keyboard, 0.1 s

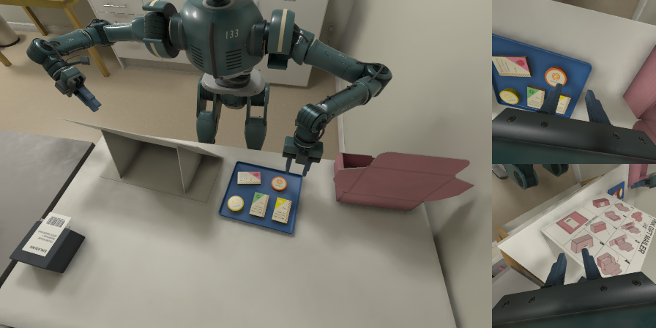R -533 559 615, 57 70 -42, 68 -69 -23, 30. L 156 651 401, -5 99 -16, 98 1 -21, 45. Base. Camera 738, -1 83 55, 100 1 0

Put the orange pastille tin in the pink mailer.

L> a11 f5 s1 i2 q1 l1 z24
